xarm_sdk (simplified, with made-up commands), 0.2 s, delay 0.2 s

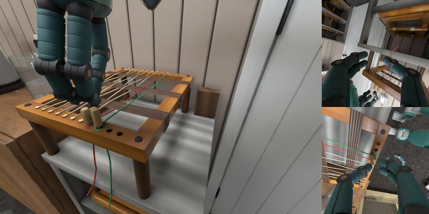R 342 148 207, -4 17 -98, -98 -21 0, 13, tips 0 -16 145, 12 13 147, -12 16 146. L 225 217 13, 60 -74 -30, 71 67 -22, 35, tips 0 27 145, 12 -25 146, -12 -25 146. Base. Head 12 30. Camera 194 19 279, 85 18 -50, 21 -98 0
right.set_servo_cartesian([341.5, 148.1, 207.3, 179.8, 10.1, -77.8])
right.set_gripper_position(87)
right.move_thumb(0.0, -15.6, 145.2)
right.move_index(11.5, 13.0, 146.6)
right.move_middle(-11.5, 15.6, 146.2)
left.set_servo_cartesian([224.8, 216.6, 12.6, -144.0, 67.9, 167.5])
left.set_gripper_position(234)
left.move_thumb(0.0, 26.7, 145.2)
left.move_index(11.5, -25.1, 146.1)
left.move_middle(-11.5, -25.0, 146.4)
base.move(0.0, 0.0, 0.0)
head.move(12.0, 30.0)

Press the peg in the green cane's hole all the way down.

right.set_servo_cartesian([341.4, 148.8, 194.6, 179.8, 9.9, -77.9])
right.set_gripper_position(2)
right.move_thumb(0.0, -9.2, 145.2)
right.move_index(11.5, 5.2, 146.7)
right.move_middle(-11.5, 9.4, 146.3)
left.set_servo_cartesian([224.8, 216.6, 12.4, -143.9, 67.9, 167.5])
left.set_gripper_position(232)
left.move_thumb(0.0, 27.3, 144.9)
left.move_index(11.5, -25.6, 146.1)
left.move_middle(-11.5, -25.3, 146.4)
